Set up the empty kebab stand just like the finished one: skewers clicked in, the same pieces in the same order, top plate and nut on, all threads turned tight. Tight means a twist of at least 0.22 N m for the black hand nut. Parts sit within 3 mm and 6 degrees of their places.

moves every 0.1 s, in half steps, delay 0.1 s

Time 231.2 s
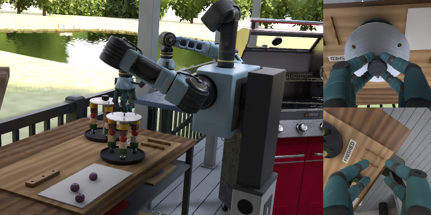C514 R511587725500600500600500509027t519478631i519522631m481522631r481478631e584548743 L470601661500600500453500412009t519513629i519488630m481489630r481512630e469536585

Li501521489m501521488r501478488
Li501521489m501521489r501478489
Li501521489m501521489r501478489
Li501521489m501521489r501478489
L500500498i501521489m501521489r501478489
L500506498i501521489m501521488r501478488
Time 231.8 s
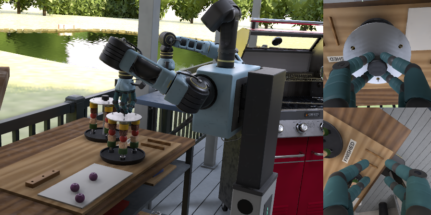C514 R511587725500600500600500509027t519478631i519522631m481522631r481478631e584548743 L470602661500600500453500412009t519513629i519488630m481489630r481512630e469537585

L500512498500506500500i502521489m502521488r502478488
L501512496500544500500i502521489m502521489r502478489
L503506496500586500500i502521489m502521489r502478488
L503502496500622500500i502521489m502521489r502478488
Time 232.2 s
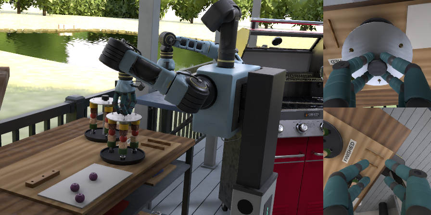C514 R511587725500600500600500509027t519478631i519522631m481522631r481478631e584548743 L470604661500600500443500418009t519513629i519488630m481489630r481512630e469537585

L501500496500636500500i502521489m502521489r502478488
L501500496500640500500i502521489m502521489r502478488
L501500496500642500500i502521489m502521489r502478488
L501500496500642500500i502521489m502521489r502478489
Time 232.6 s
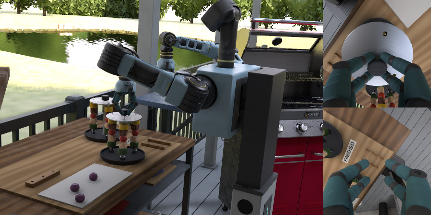C514 R511587725500600500600500509027t519478631i519522631m481522631r481478631e584548743 L470604661500600500402500479009t519513629i519488630m481489630r481512630e467541585

L501500496500642500500i502521489m502521489r502478488e494518501
L501500496500642500500i502521489m502521489r502478489
L500500498500642500500i502521489m502521489r502478489
L500500498500642500500i502521489m502521489r502478488
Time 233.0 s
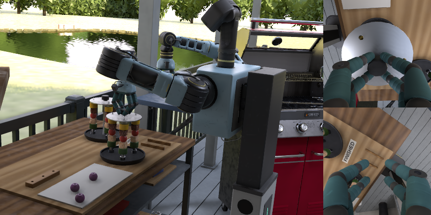C514 R511587725500600500600500509027t519478631i519522631m481522631r481478631e584548743 L470604661500600500417500555009t519513629i519488630m481489630r481512630e466544584

L500500498500642500500i502521489m502521489r502478489
L500500498500642500500i502521489m502521489r502478489
L500500498500642500500i502521489m502521489r502478488e498512502
L500500498500642500500i502521489m502521489r502478489
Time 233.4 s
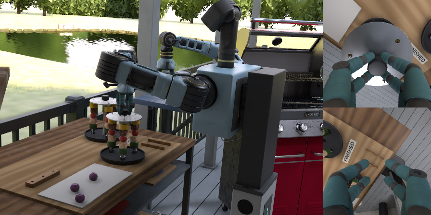C514 R511587725500600500600500509027t519478631i519522631m481522631r481478631e584548743 L470604661500600500482500598009t519512629i519488630m481489630r481512630e465548585

L500500498500642500500i502521489m502521489r502478489
L500500498502642500500i502521489m502521489r502478489
L500500498502642500500i502521489m502521489r502478489
L500500498500642500500i502521489m502521489r502478489
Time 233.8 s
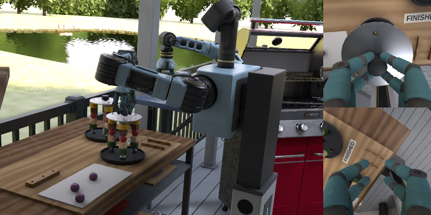C514 R511587725500600500600500509027t519478631i519522631m481522631r481478631e583548743 L470604661500600500558500582009t519512629i519488630m481489630r481512630e465550585

L500500498500642500500i502521489m502521489r502478489e498510502
L502500498500642500500i502521489m502521489r502478488
L502500498500642500500i502521489m502521489r502478488
L502500498500642500500i502521489m502521489r502478489
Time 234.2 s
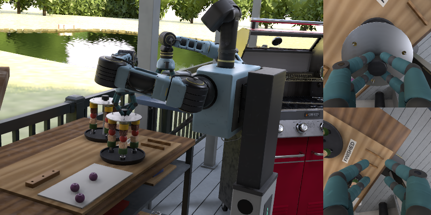C514 R511587725500600500600500509027t519478631i519522631m481522631r481478631e583548743 L470604661500600500599500515009t519512629i519488630m481489630r481512630e464552585

L502500498500642500500i502521489m502521489r502478489
L502500498500642498500i502521489m502521489r502478489
L502500498500642498500t499492497i502516492m502516492r502483492
L503500496500642500500t500497499i501506498m501506498r501494498e499506504
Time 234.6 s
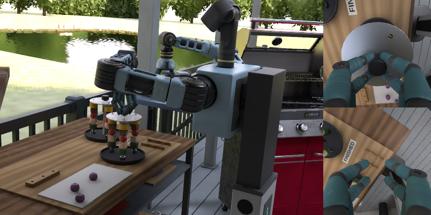C514 R511587725500600500600500509027t519478631i519522631m481522631r481478631e584548743 L470604661500600500580500440009t519513629i519488630m481489630r481512630e464554585

L503500496500636500500t500501500i500499500m500499500r500501500
L503500496500598500500t500503500i500497500m500497500r500503500
L500500498500556500500t500505500i500496500m500496500r500504500
L500500498
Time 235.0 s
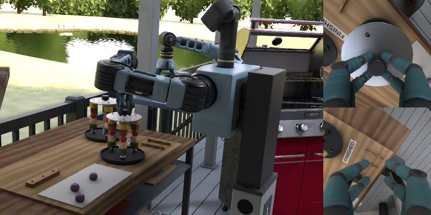C514 R511587725500600500600500509027t519478631i519522631m481522631r481478631e584548743 L470604661500600500524500403015t519515630i519484630m481486630r481515630e463555585

Lm500498500r500502500
L502500498500500500500t500499500
Lt500501500i500498500m500497500r500503500
L501498496500474500500t500502501i500497501m500496501
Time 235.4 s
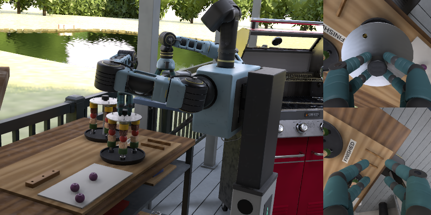C514 R511587725500600500600500509027t519478631i519522631m481522631r481478631e584548743 L470605661500600500518500402019t519518630i519482630m481483630r481518630e463555585

L501498496500428500500t500503502i500497501r500503501
L501498496500386500500t500503501m500497501
L503498496500362500500i500498500
L502498498500354500500r500501500e502486498
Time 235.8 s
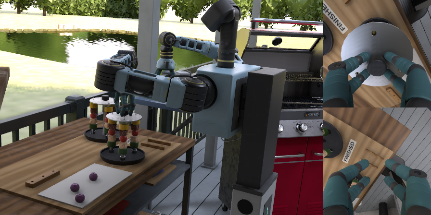C514 R511587725500600500600500509027t519478631i519522631m481522631r481478631e584548743 L470605661500600500556500417025t519521631i519480631m481480631r481521631e463555585

L500498498500350500500i500499500
L500498498500348500500
L500498498502348502500
L503500496500350502500
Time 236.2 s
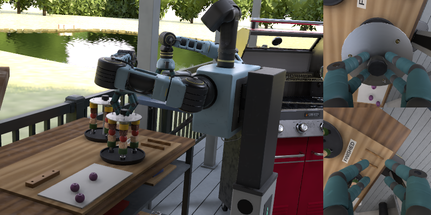C514 R511587725500600500600500509027t519478631i519522631m481522631r481478631e584548743 L470604661500600500599500486027t519522631i519479631m481479631r481521631e464553585

L503498496500350502500
L503498496500350500500e504484501
L500498498500348500500
L500500498500348500500
